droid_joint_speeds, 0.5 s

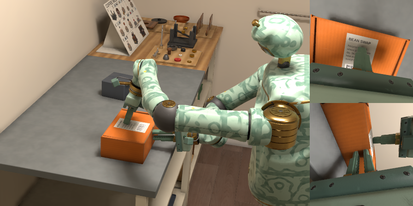R joints 60 11 -90 116 12 -125 36, 494 20 919, 98 4 -17, 17 1 98, 12. L joints 99 10 -83 76 107 -109 102, 605 18 955, 28 1 -96, 3 -100 0, 0. Torso joints 254. Base. Camera 131 1560 1781, 21 -88 -42, -96 -26 5

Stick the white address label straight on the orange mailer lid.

[0.00, 0.00, 0.00, 0.00, 0.00, 0.00, 0.00, 0.89, 0.05, 0.13, -0.10, 0.49, 0.10, -0.04, 0.39, 1.00, 0.000, 0.000, 0.000, 0.000]
